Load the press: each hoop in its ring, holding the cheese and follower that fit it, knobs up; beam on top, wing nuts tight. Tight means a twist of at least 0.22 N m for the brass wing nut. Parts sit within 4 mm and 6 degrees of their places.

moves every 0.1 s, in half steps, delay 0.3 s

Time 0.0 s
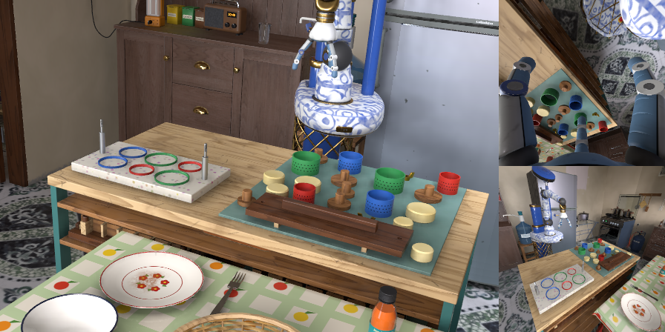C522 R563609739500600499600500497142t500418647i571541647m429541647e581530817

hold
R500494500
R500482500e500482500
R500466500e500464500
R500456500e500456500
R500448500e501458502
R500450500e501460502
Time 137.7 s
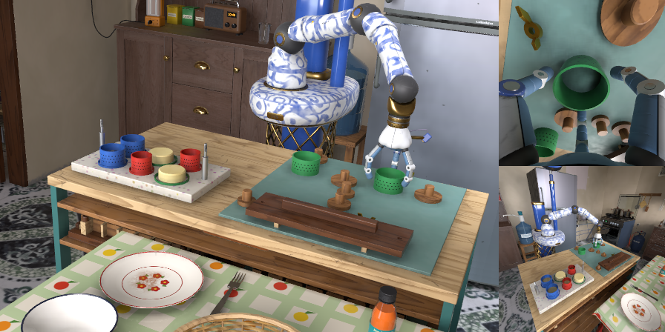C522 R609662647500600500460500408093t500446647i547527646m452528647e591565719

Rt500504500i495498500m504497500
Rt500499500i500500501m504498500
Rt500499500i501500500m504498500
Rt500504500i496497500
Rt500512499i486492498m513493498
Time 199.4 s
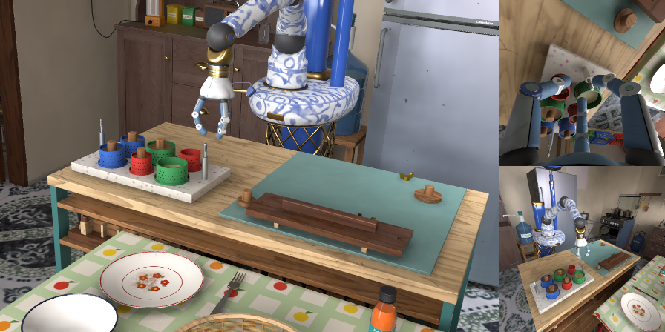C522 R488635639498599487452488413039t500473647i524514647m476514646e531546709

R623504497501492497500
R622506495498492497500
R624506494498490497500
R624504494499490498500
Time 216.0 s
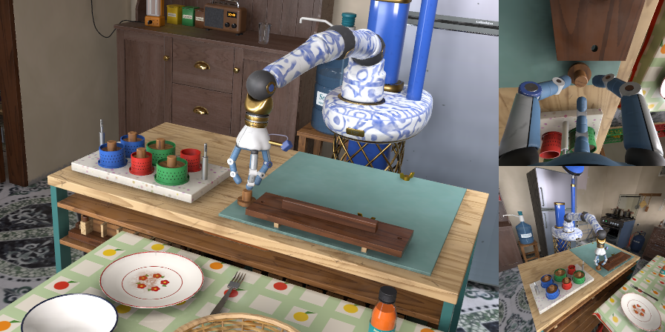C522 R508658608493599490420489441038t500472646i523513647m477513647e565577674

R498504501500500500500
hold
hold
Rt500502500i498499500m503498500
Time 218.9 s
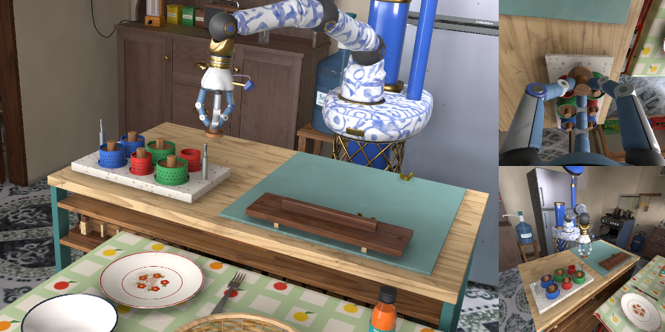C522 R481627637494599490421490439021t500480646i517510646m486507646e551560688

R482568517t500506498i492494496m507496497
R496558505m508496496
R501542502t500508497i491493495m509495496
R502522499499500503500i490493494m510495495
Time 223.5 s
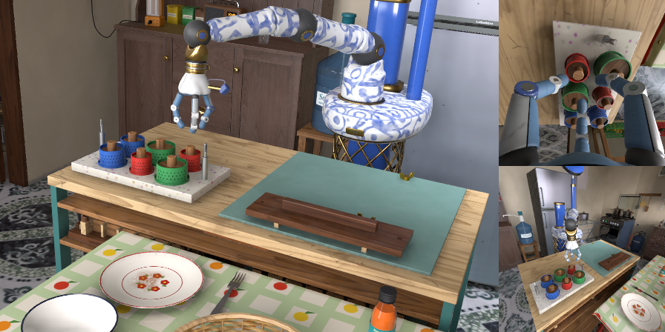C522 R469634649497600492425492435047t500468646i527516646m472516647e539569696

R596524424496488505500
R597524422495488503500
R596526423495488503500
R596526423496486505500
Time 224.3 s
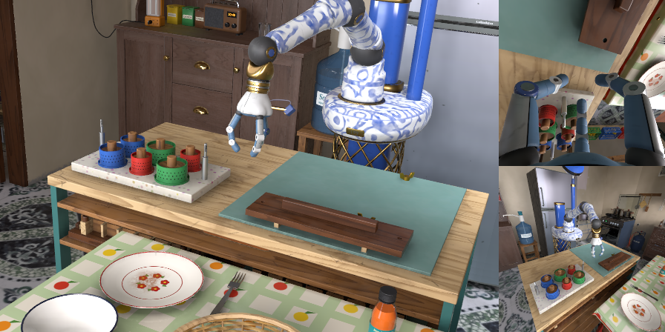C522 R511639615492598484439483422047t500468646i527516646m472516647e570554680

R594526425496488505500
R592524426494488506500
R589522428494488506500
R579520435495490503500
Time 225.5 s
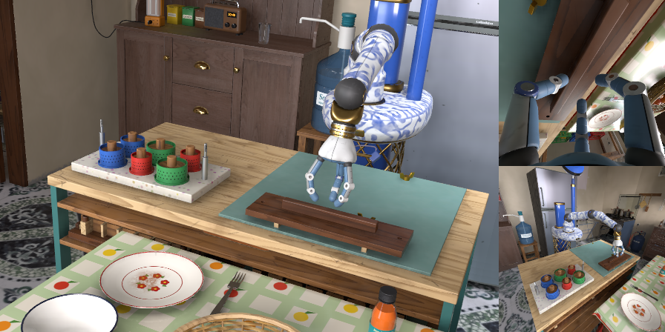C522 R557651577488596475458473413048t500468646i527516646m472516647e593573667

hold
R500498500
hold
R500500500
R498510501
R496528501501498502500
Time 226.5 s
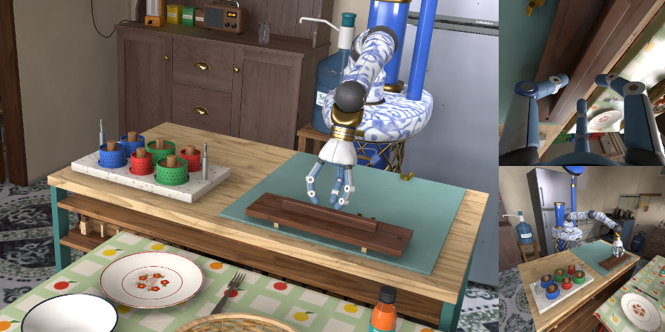C522 R557654577488596475459473413048t500468646i527516646m472516647e592575667

hold
hold
hold
Rt500502500i498499500m503499500
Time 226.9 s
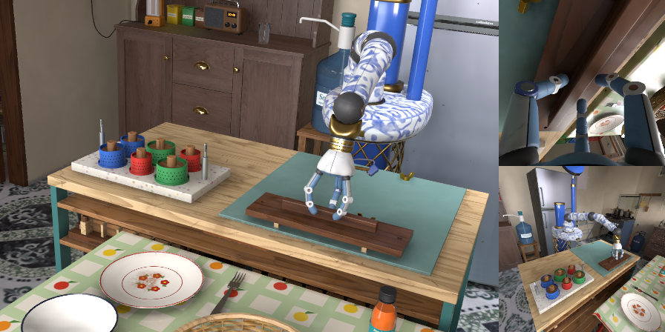C522 R557660577488596475459473413048t500468646i527516646m472516647e592578666

Rt500504500i496498500m504498500
Rt500504500m504498500
Rt500504500i497498500m504497500
Rt500504500i497498500m504497500
Rt500504500i497498500m504497500
Rt500502500i497498500m505498500
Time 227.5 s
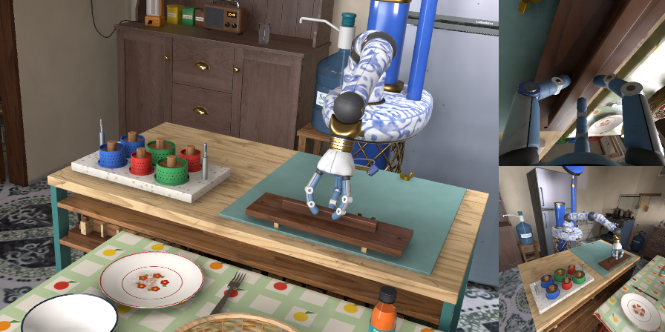C522 R557660577488596475459473413040t500472646i524514646m476514647e592578666

Rt500499500i496498500m505498500
R499500498i496498500m505497500
Ri496498500m505497500
Ri496497500m505496499
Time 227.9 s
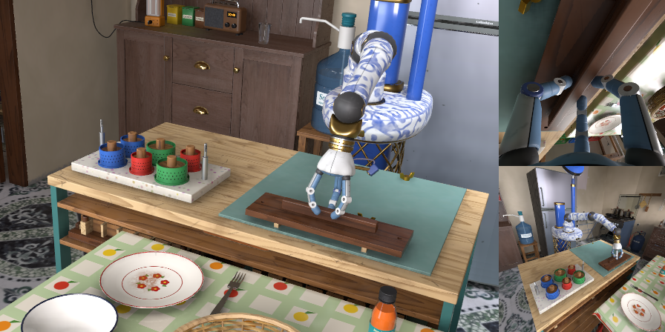C522 R557660577488596475459473413033t500474647i521512646m480512647e592578666

Ri496497500m505496499
Ri496497500m505496499
Ri496497500m505496500
Ri495497500m505496499
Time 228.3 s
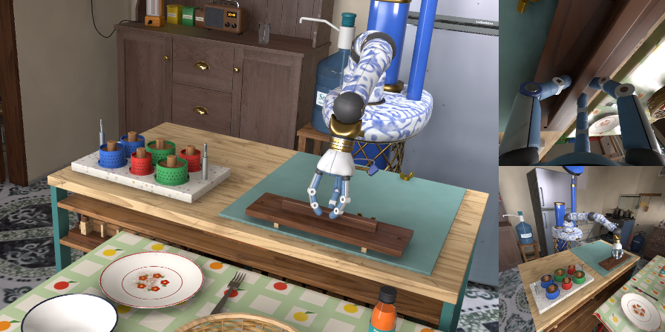C522 R557660577488596475459472413028t500473647i517510647m485510647e592578666

Ri495497500m506496499
Ri495496499m506495499
Ri494496499m506495499
Rt500501500i494495499m506495499
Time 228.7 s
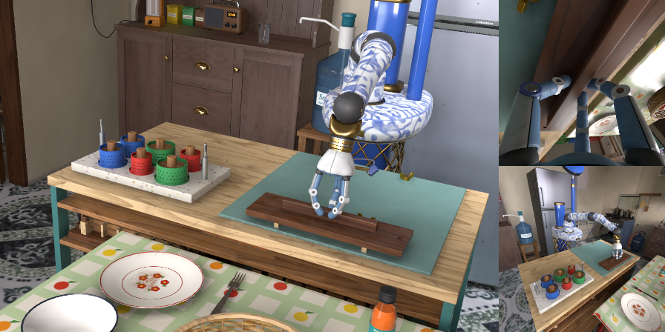C522 R557660577488596475459473413023t500472647i513509647m488508648e592578666

Rm506495498
Ri494495499
Rt500508497i491493494m510492493
Rt500519492i478486483m523485482
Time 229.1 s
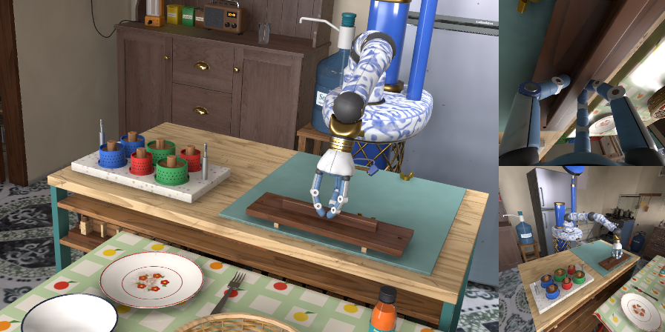C522 R557660577488596475459473413018t500471647i509507648m492507649e592578666

Rt500529486i469480470m533479469
Rt500531484i468479467m534478466
hold
hold
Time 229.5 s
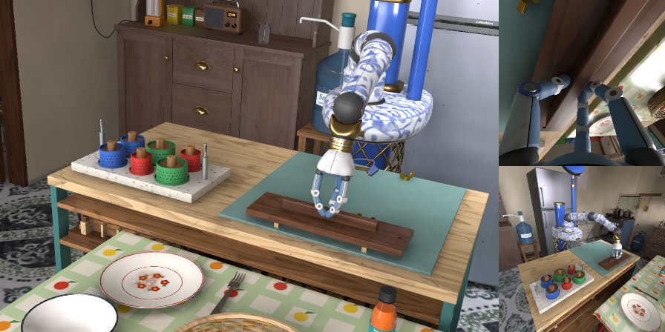C522 R557660577488596476459473413013t500472646i506506647m495505647e592578666

Ri469480469
hold
hold
R499496498
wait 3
R499498498
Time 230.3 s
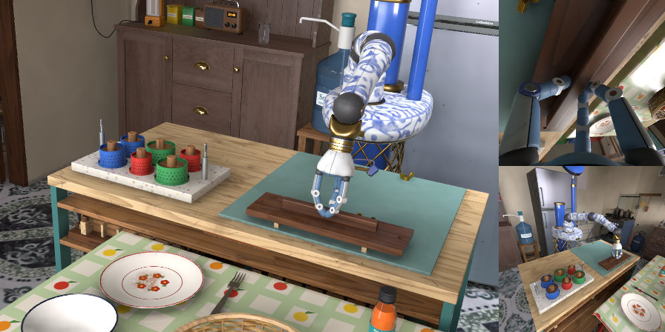C522 R557660577488596476459473413012t500473646i505506646m495505647e591579666

hold
hold
hold
hold
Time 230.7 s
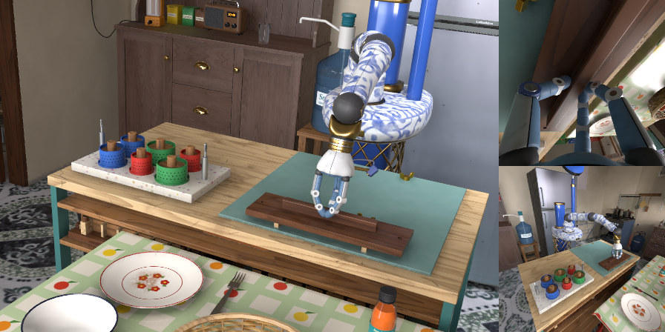C522 R557660577488596476459473413012t500473646i505506646m495505647e591579666

hold
R498496501
hold
R500496500
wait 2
R501472502
R499446503
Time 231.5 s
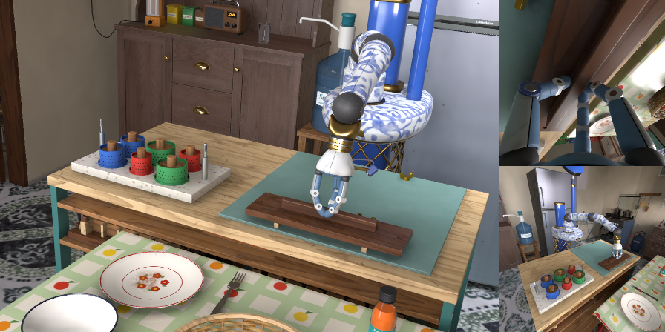C522 R557660577488596476459473413012t500473646i505506646m495505647e591579666

R493420507500498500500
R481402515502498499500e497454509
R453404534503500498500e488446518
R428418554e474436525
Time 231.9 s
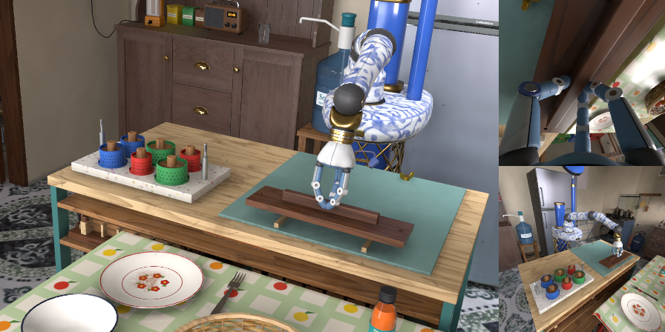C522 R556652577488596475459473413012t500473646i506505646m496505646e592576667

R406440568503500498500
R401458574
R399468575503500498500
R399468575504500499500
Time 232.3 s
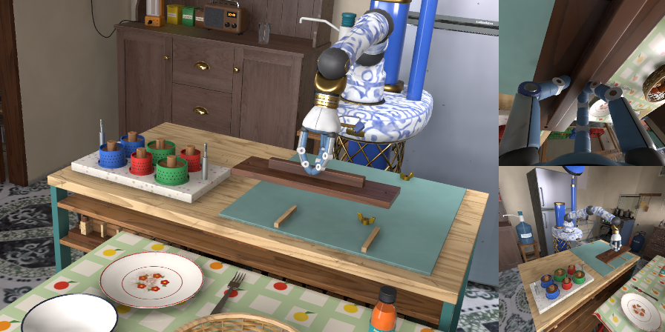C522 R544634585489597477459474412011t500473646i505505646m496505646e589563671

R397468577504500499500
R399468575503500498500
R401470572503500498500
R406474568
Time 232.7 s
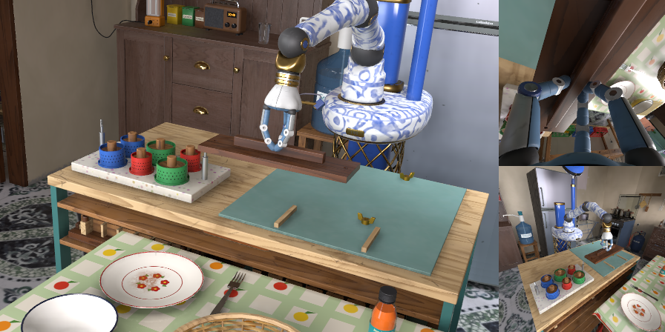C522 R521628602490597479459477412011t500473646i505505646m496505646e578554678

R419488559503500501500e452510515
R436500548e460516508
R458516531502500499500e473516506
R478524517
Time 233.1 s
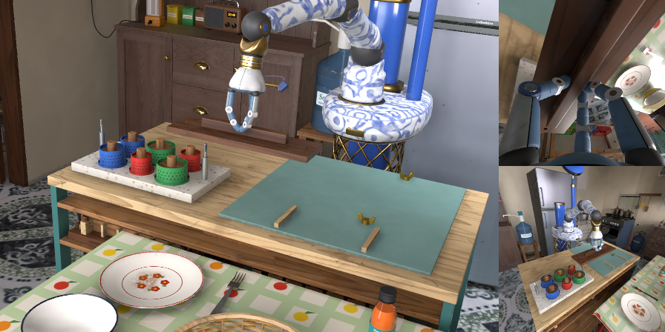C522 R500622617491598480459479411011t500473646i505505646m496505646e566552684

R491516508
hold
hold
hold
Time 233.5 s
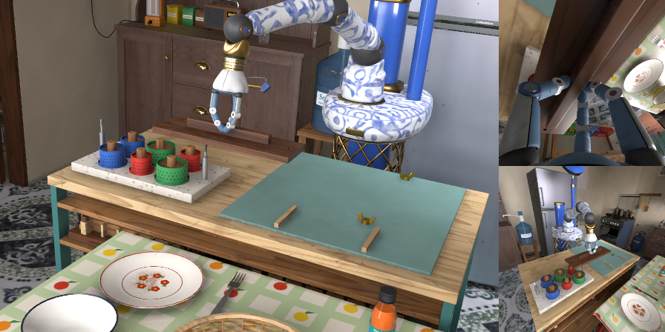C522 R491627623492598481459480411011t500473646i505505646m496505646e559555686

hold
B500495500
B500485500
B500475500
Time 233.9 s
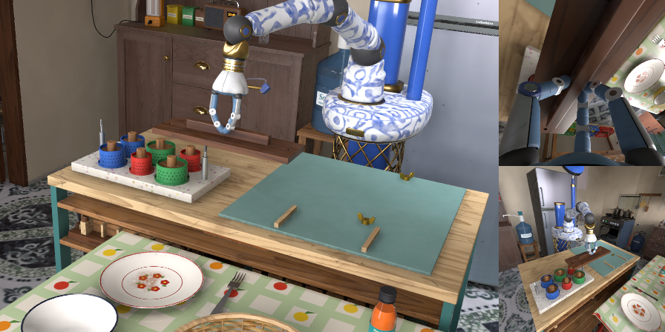C522 R491627623492598481459480411011t500473646i506505646m496505646e559555686

B500466500
B500459500
B500453500
B500449500
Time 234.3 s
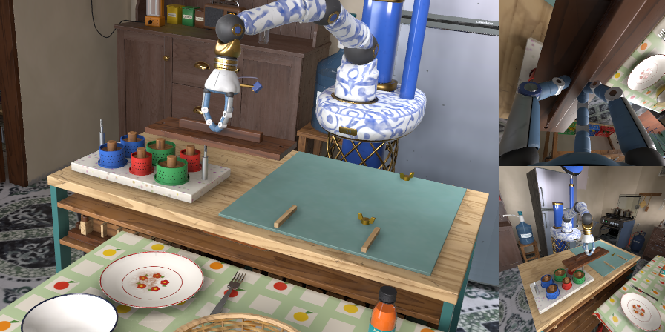C522 R484627626492598481459480411011t500473646i505505646m496505646e554555688

B500447500
B500447500
B500449500
B500453500
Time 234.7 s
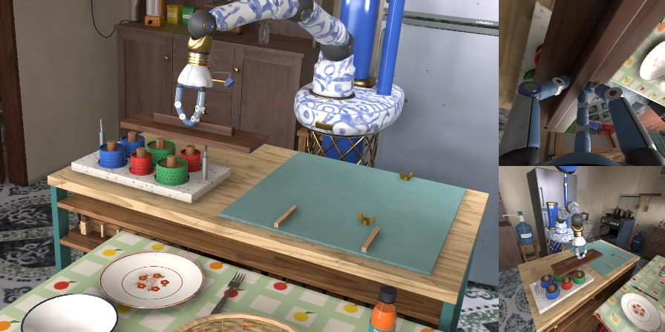C522 R465627636492598481459480411011t500473646i505505646m496505646e536555697

B500459500
B500467500
B500476500
B500486500
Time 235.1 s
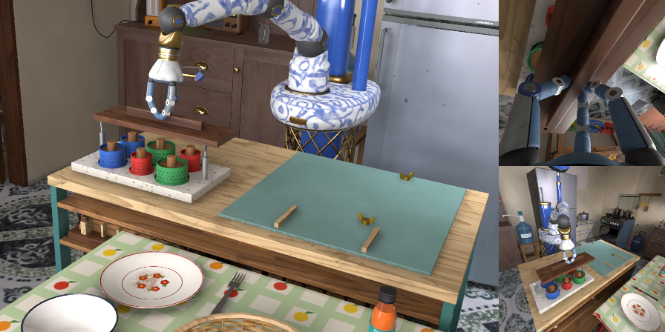C522 R445627645492598481459480411011t500473646i505505646m496505646e515555707

hold
hold
hold
hold
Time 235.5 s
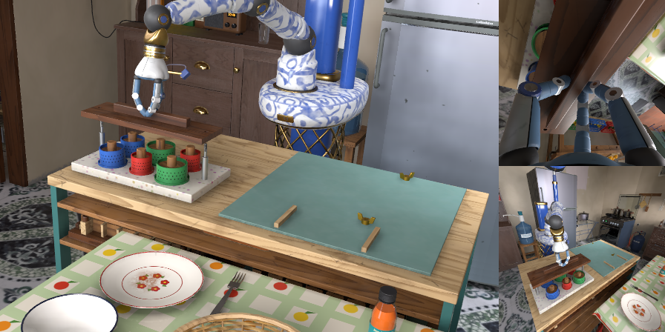C522 R437627649492598481459480411011t500473646i505505646m496505646e505555711

R499504503
R499514503501502497500
R499514503
R499508503500502500500
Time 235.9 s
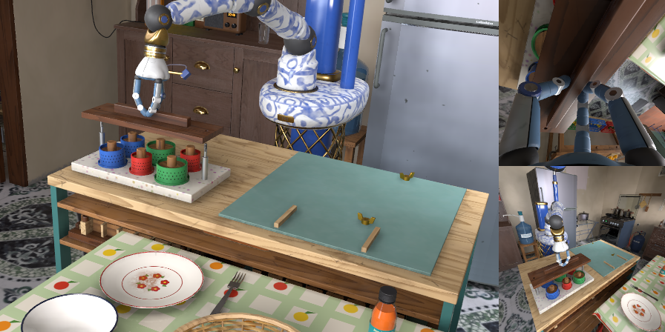C522 R437627649492598481459480411011t500473646i505505646m496505646e505555711

R501502504
hold
hold
hold
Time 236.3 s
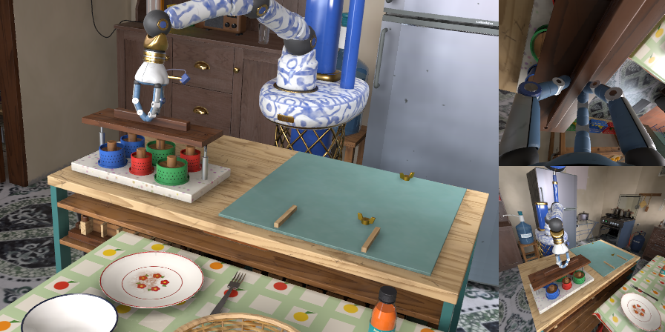C522 R437631649492598482458480411011t500473646i506505646m496505646e505557711

hold
hold
hold
R503498501
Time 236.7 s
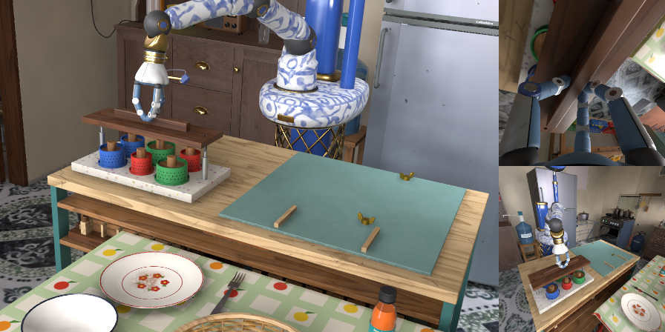C522 R437631649492598482458480412011t500473646i505505646m496505646e505556711

hold
hold
hold
R501500502
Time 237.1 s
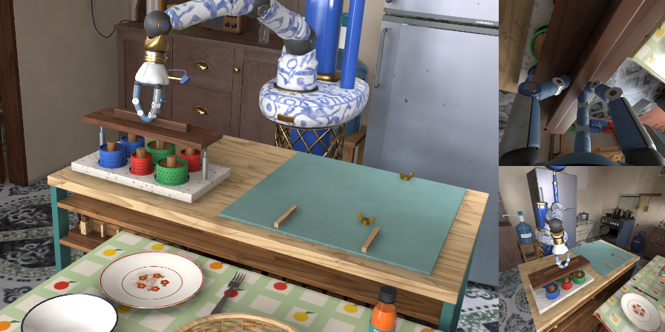C522 R437631649492598482458480412011t500473646i506505646m496505646e505556711

R501506502
R501508502
R501506502
hold
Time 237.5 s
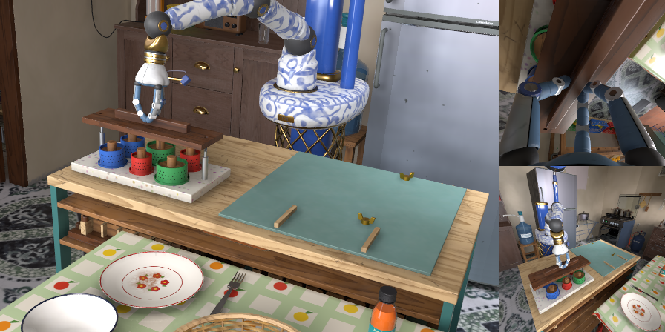C522 R437632649492598482458480412011t500473646i505505646m496505646e505556711

hold
R500496500
hold
hold
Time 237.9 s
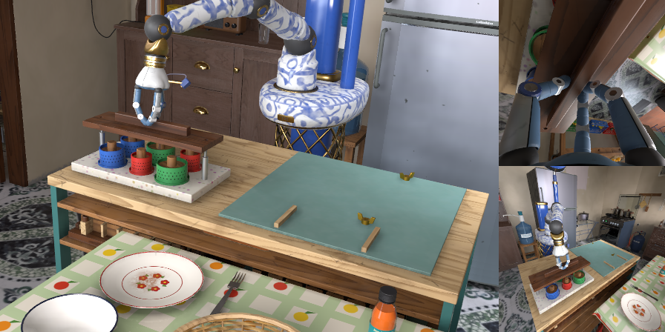C522 R437634649492598482458480412011t500473646i505505646m496505646e505557711

hold
R501506502
R501516502
R501522502
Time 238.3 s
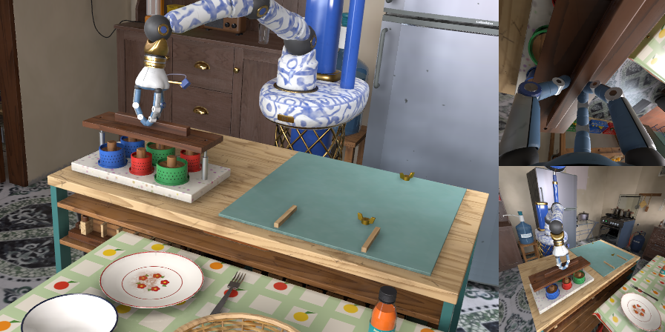C522 R437634649492598482458480412011t500473646i505505646m496505646e505557711

R501522502
R501522502
R501516502
R501506502
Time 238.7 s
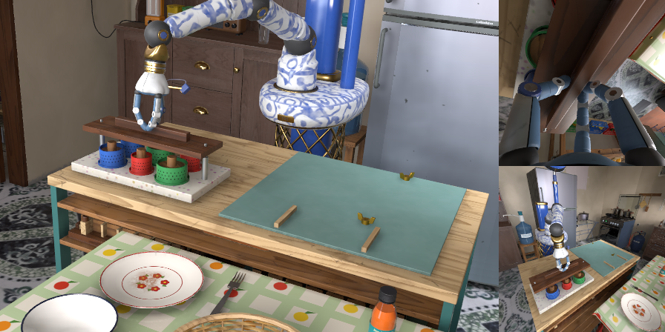C522 R437638649492598482458480412011t500473646i505505646m496505646e505558710

R501498502
hold
hold
R500502500t500528487i472482474m529481472
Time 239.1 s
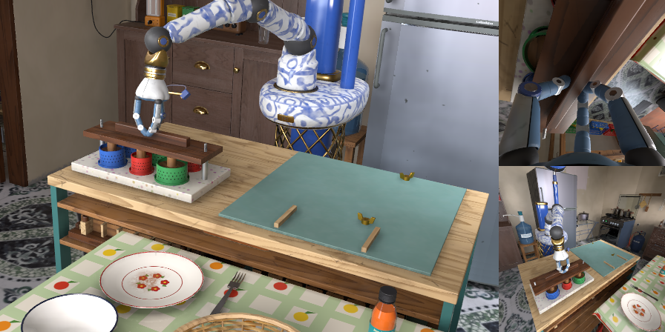C522 R437642649492598482458480412011t500473646i505505646m496505646e504560710

Rt500517494i489492489m511492488
Rt500503499i511505499m488505499
Rt500499501i519509501m479510501
Rt500498501i520509502m478509502
Ri517507502m481508502
R500500500i507503500m493503500
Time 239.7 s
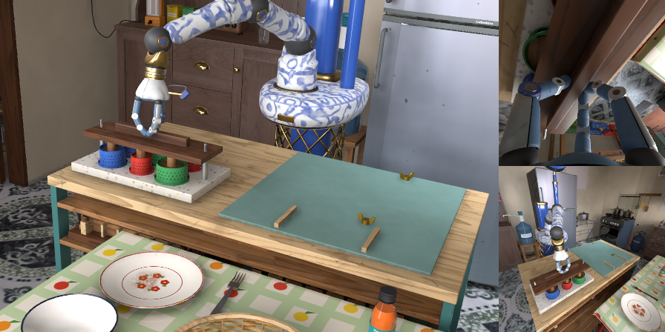C522 R437642650492598482458480411017t500472646i508508644m493508644e504560709

Ri501501500m499500500
R500490500m502499500
R500476500m502499500
R500468500
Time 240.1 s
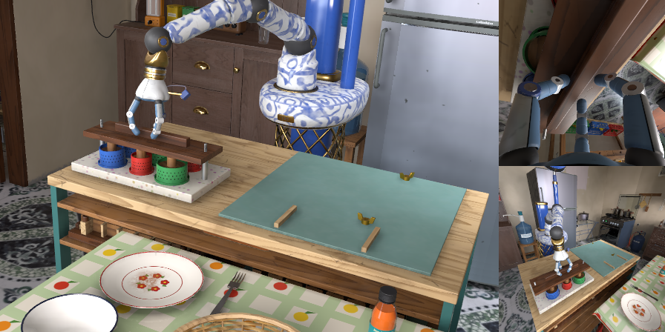C522 R437642650492598482458480411045t500470647i527515646m472516647e504560709

R500466500t500501499
R500474500
hold
hold
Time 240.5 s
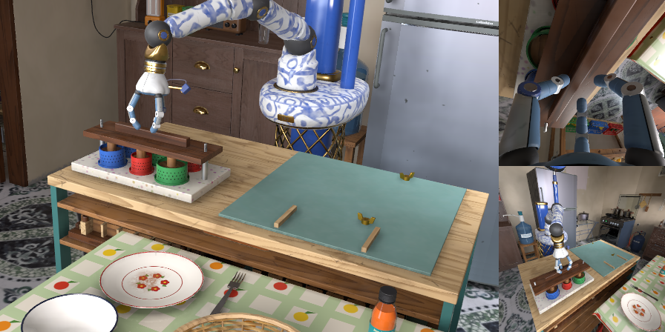C522 R437637649492598482458480412043t500470647i525515647m474514647e504558710

hold
hold
R518490502t500502500i498499500m502499500
R541484504500498500500t500505499i493496498m507496498
R569490506503494501500t500501500i499499500m502499500
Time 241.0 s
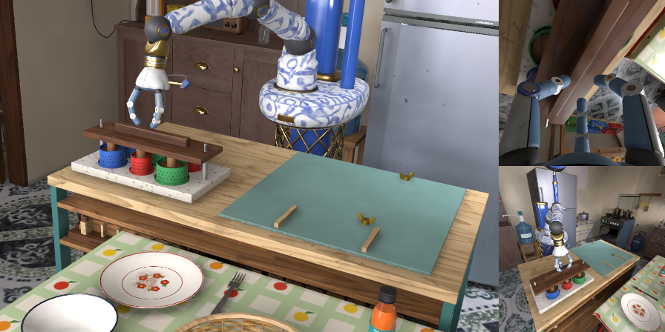C522 R437634649492598482458480412043t500471646i525515647m474514647e505557711

R591500506504490499500t500506498i492495497m508496497
R608508507504488499500t500499501i502501501m498501501e577448503
R620512510504488499500
R625514510506488501500
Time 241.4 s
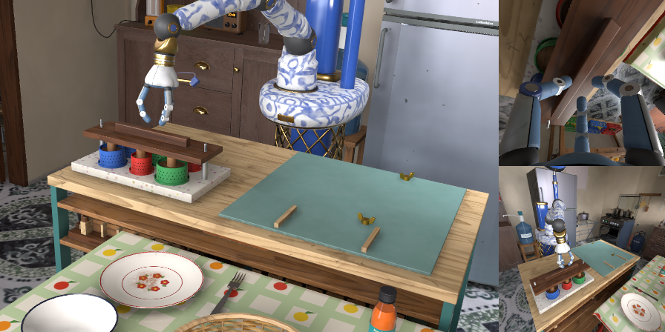C522 R446633650492598482460480411034t500474646i521513646m478512646e512550711

R625514510506486501500
R625516510506486498500
R625514510506488498500
R625514510506488498500
